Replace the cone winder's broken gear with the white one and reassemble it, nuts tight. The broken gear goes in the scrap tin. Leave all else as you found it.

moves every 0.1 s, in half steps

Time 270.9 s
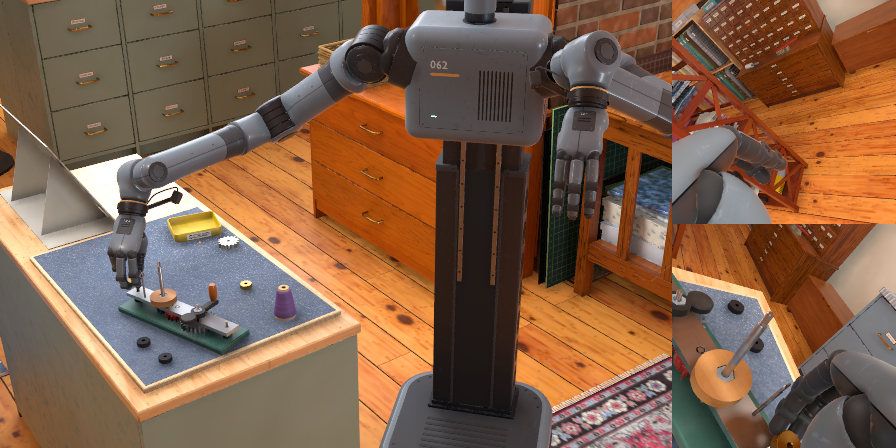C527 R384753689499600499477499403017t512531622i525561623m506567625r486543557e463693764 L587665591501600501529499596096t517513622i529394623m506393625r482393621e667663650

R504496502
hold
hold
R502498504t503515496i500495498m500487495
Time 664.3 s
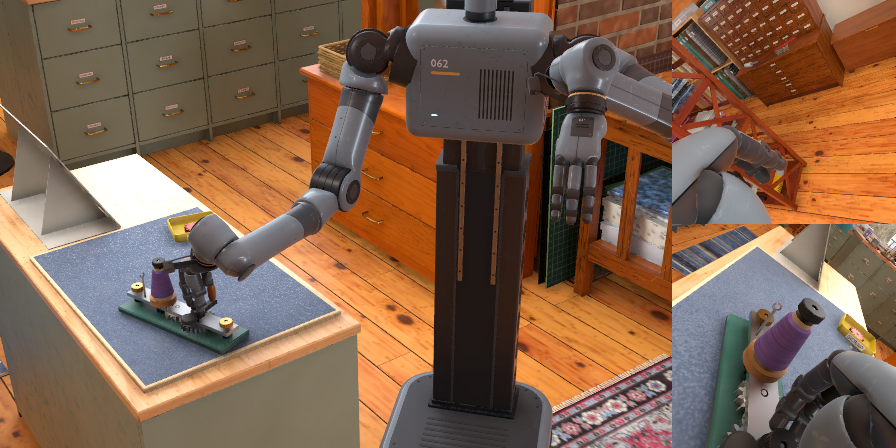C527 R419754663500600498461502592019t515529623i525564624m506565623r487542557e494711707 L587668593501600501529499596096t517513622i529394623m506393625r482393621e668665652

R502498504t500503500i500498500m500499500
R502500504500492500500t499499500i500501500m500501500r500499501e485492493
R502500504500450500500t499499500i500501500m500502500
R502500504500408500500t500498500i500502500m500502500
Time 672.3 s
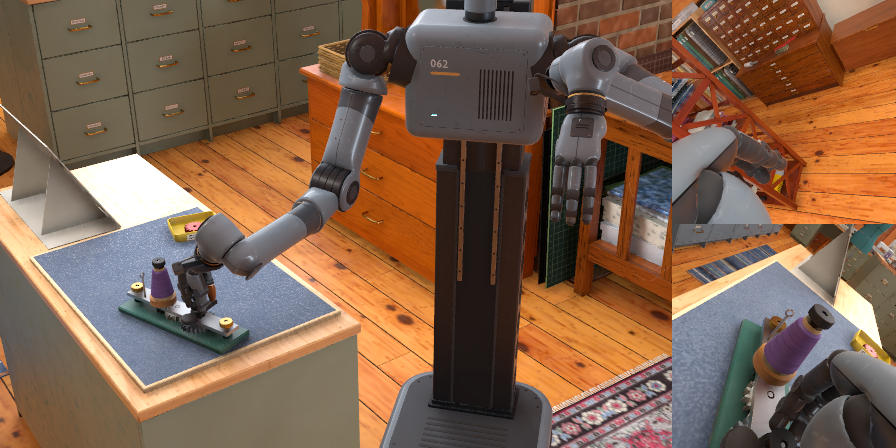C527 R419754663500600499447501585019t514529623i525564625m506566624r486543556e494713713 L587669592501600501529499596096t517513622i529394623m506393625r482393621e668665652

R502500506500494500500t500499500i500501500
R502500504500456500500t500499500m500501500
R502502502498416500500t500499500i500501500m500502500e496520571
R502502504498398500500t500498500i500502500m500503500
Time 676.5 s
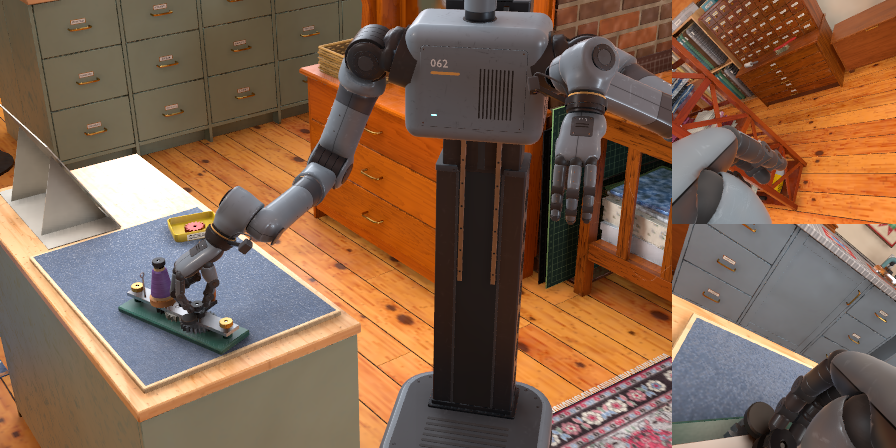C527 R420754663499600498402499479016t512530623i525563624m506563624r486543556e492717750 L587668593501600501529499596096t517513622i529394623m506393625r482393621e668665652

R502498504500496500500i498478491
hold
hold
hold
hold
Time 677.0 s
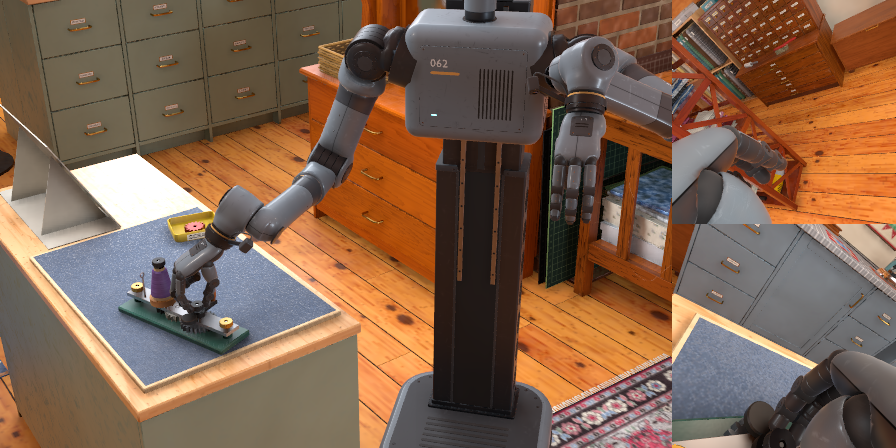C527 R420754663499600499403499475016t514530623i525563624m506563624r486543556e492716750 L587668593501600501529499596096t517513622i529394623m506393625r482393621e668665652

R500498502500514500500t513544476
R500498502500526500500
R500498502500530500500
R500498502500530500500
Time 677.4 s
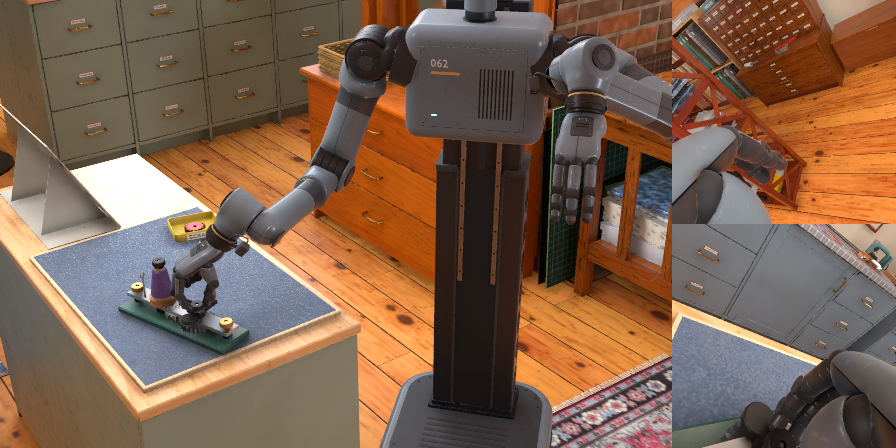C527 R420754663500600499401499487016t514530623i525563624m506563624r486543556e493717746 L587668593501600501529499596096t517513622i529394623m506393625r482393621e668665652

R500498504500520500500
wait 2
Rt511535485i499483493m500484492
Rt504513497i499494498m500494498
Rt500499500i500501500m500501500
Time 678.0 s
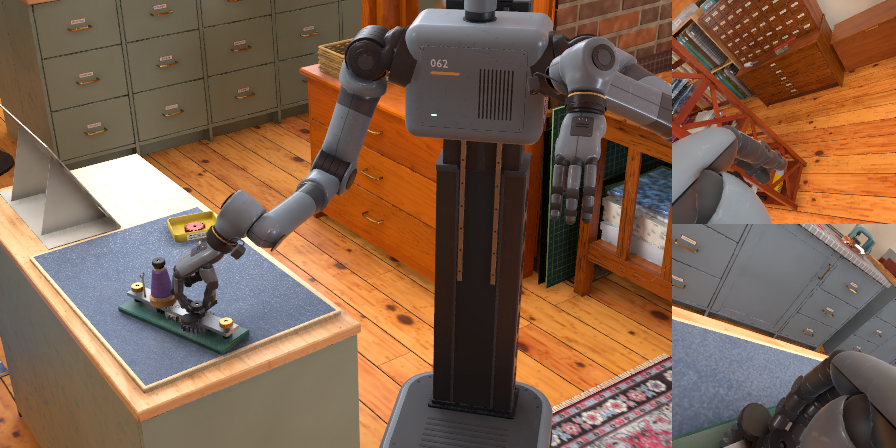C527 R419754663500600499400500498017t514529623i525563624m506563624r486543556e494718744 L587668593501600501529499596096t517513622i529394623m506393625r482393621e668665652

R502498504t500499500m500501500
Rt500499500i500502500m500502500
Rt500499500i500502500m500502500
Rt501495500i501505500m500505500r500499502
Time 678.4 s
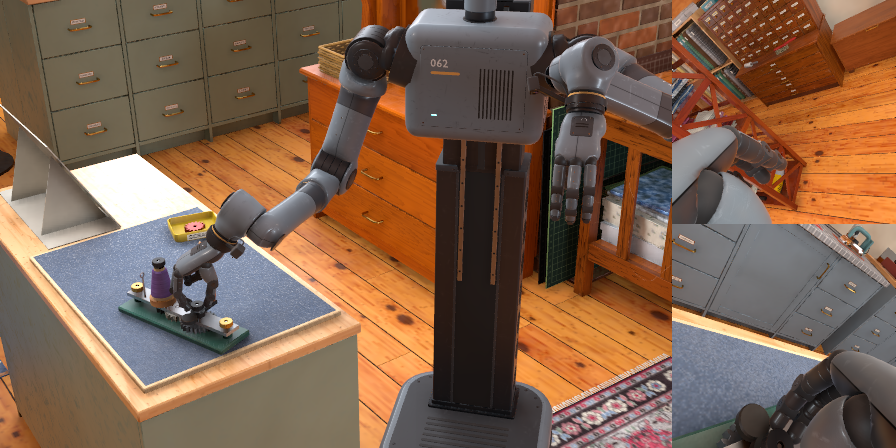C527 R419753663500600499400499498023t513527624i525566625m506566625r486543556e494718744 L587668593501600501529499596096t517513622i529394623m506393625r482393621e668665652

Rt503491500i501510500m500508500r500499505
Rt503493500i501508500m500506500r500499505
Rt502497500i500503500r500499505
R502502500t501501500r500499505 L504502504
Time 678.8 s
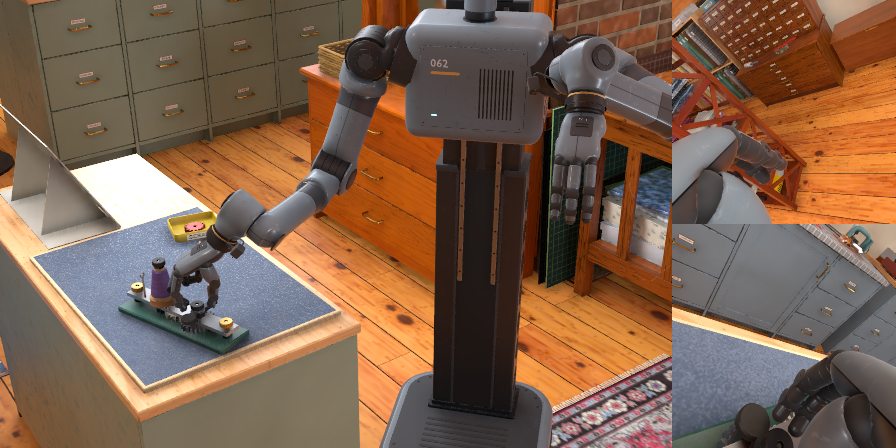C527 R419753663500600499400500499037t516519624i526574625m506573625r487541562e494718744 L587668593501600501529499596096t517513622i529394623m506393625r482393621e668665652

Rr500499505
R502500502r500499504
L502500504
L500500504
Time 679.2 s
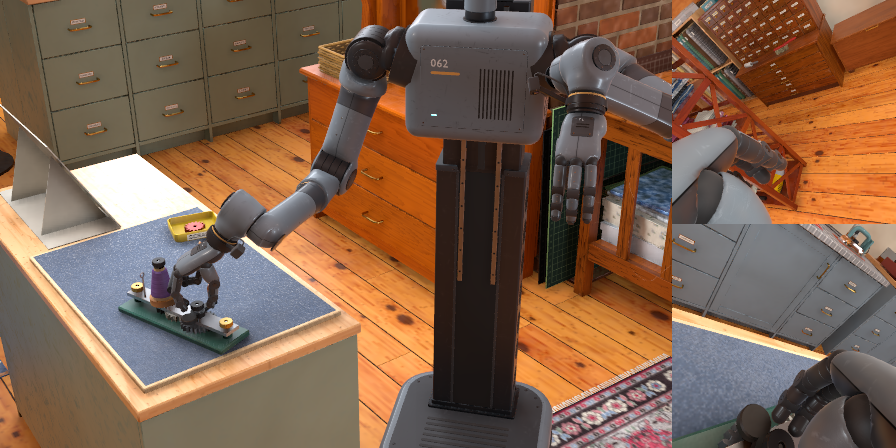C527 R419753663500600499400500498036t516521624i526573625m506573625r487540566e494718743 L587668593501600501529499596096t517513622i529394623m506393625r482393621e668665652

R500502504
hold
R502498504t500498500i500502500m500503500
R502482504t500494500i501505500m500506500
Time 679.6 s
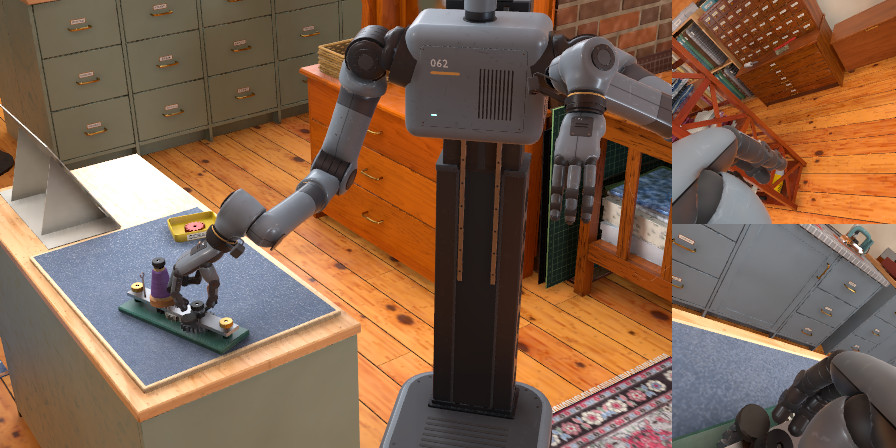C527 R419753663500600499400500498037t516520624i526574625m506574625r487540567e494718743 L587668593501600501529499596096t517513622i529394623m506393625r482393621e668665652

R502464502
R502444502
R502432502e474490470
R502424502e469488466
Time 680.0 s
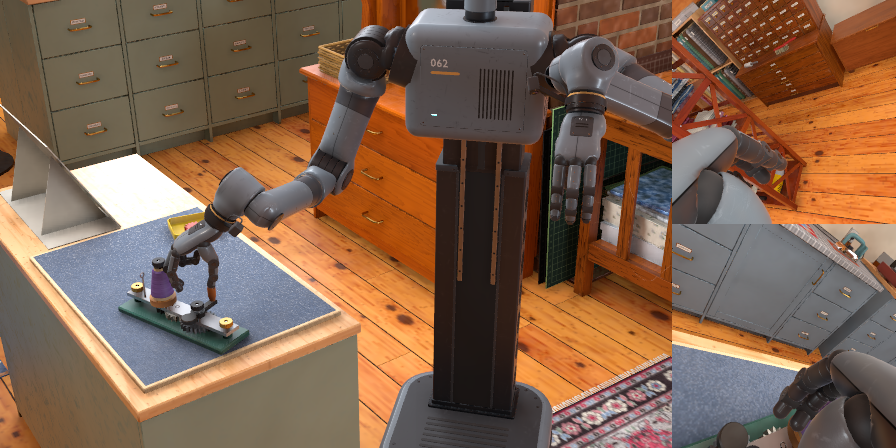C527 R420740663499600499400499498047t516515624i526578625m506579625r487540567e492717742 L587668593501600501529499596096t517513622i529394623m506393625r482393621e668665652

R502424504t501498500i500502500m500501500e471490462
R504424506t501493500i501507500m500507500e473490462
R513426511t500488500i501513500m500512500
R532430528t500489500m500511500
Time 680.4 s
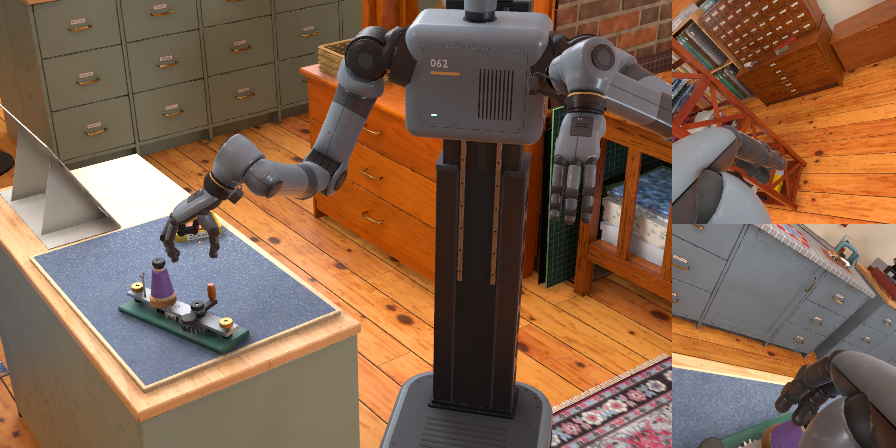C527 R421725664499600498400499498059t517509624i527585625m506584625r487540567e488716739 L587668593501600501529499596096t517513622i529394623m506393625r482393621e668665652

R553434542
R566438551
R571442557
R564450551
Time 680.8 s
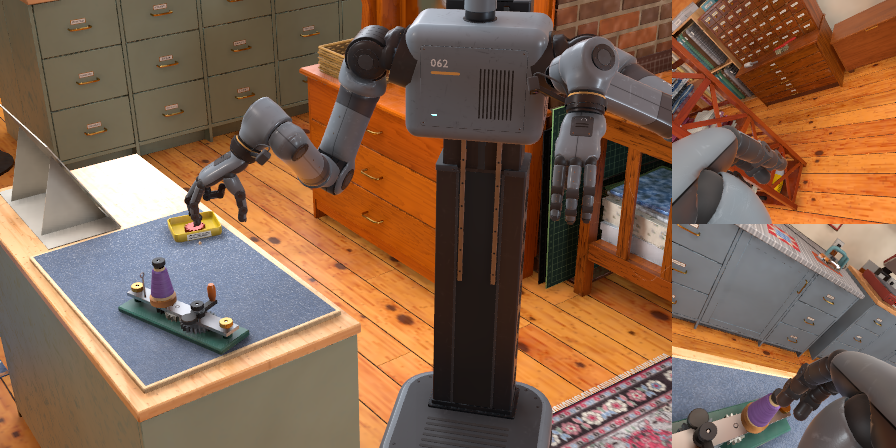C527 R434710674499600498400499498072t517502624i528591625m506591625r487540567e492717743 L587668593501600501529499596096t517513622i529394623m506393625r482393621e668665652

R553460542e548514450
R541472533e572518420
R532482522e556510427
R517492511e522500454
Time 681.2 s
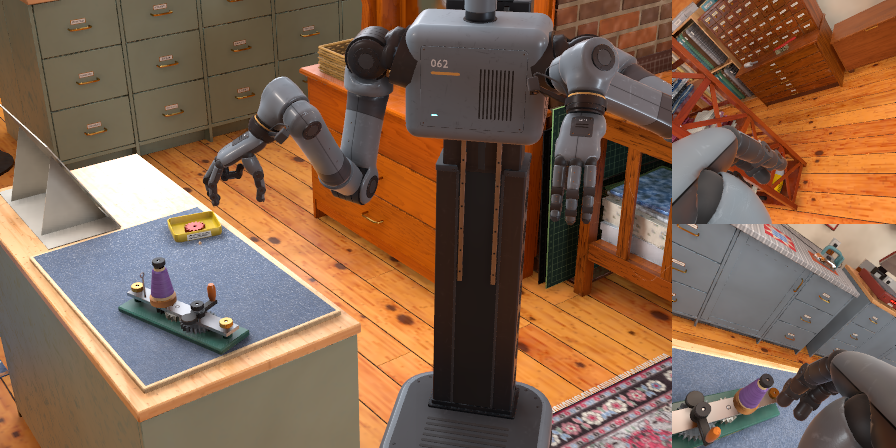C527 R444703681499600499400499498072t517502624i528591625m506591625r487540567e505721735 L587669593501600501529499596096t517513622i529394623m506393625r482393621e668665652

hold
hold
hold
hold
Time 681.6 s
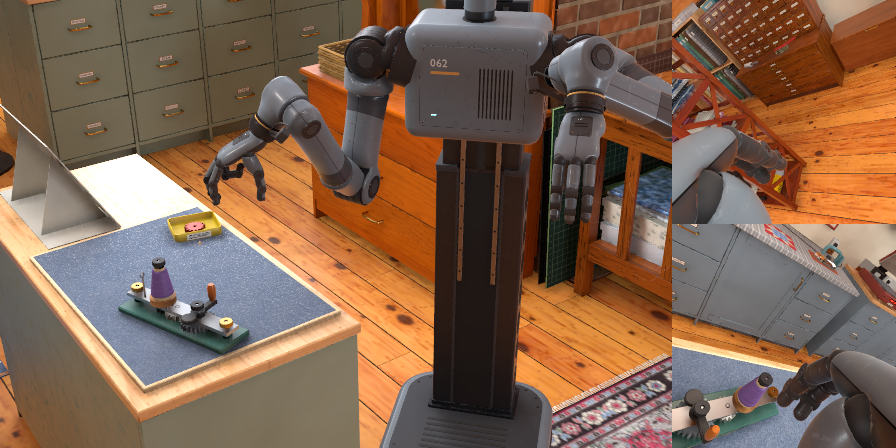C527 R443703681499600499400499498072t517502624i528591625m506591625r487540567e506721734 L587668593501600501529499596096t517513622i529394623m506393625r482393621e668665652

hold
R504500500
hold
R502502502
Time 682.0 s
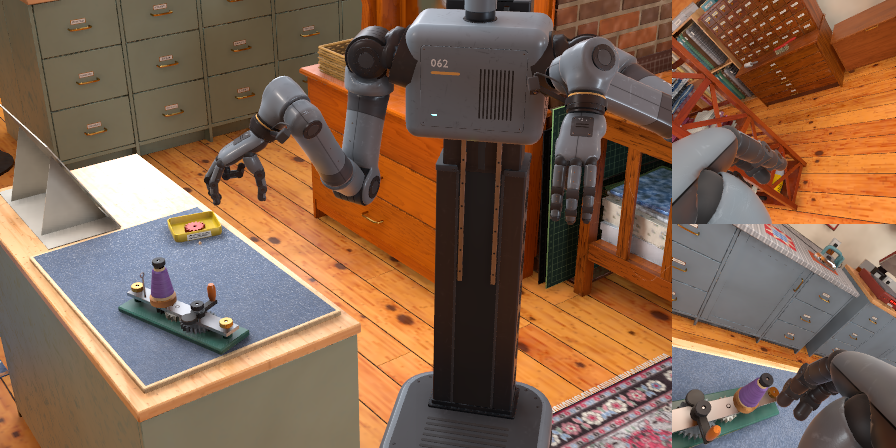C527 R444703681499600499400499498072t517502624i528591625m506591625r487540567e506720734 L587668593501600501529499596096t517513622i529394623m506393625r482393621e668665652

hold
hold
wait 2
R500502502
hold
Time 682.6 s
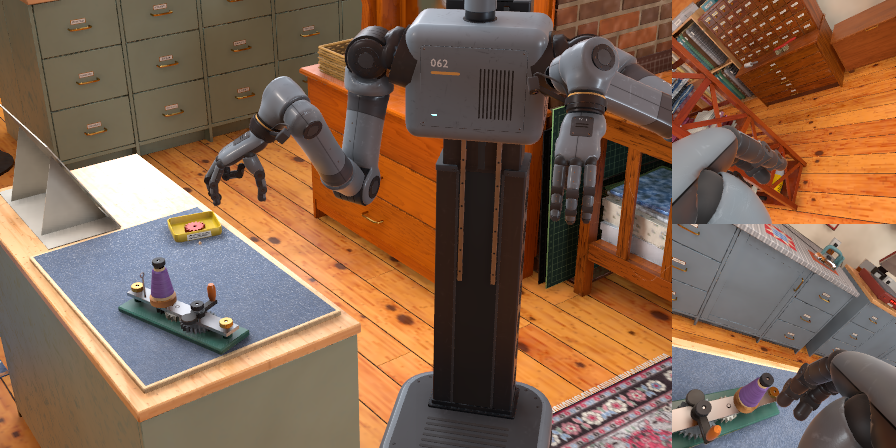C527 R444703681499600499400499498072t517502624i528591625m506591625r487540567e506721734 L587668593501600501529499596096t517513622i529394623m506393625r482393621e668665652

hold
hold
hold
hold
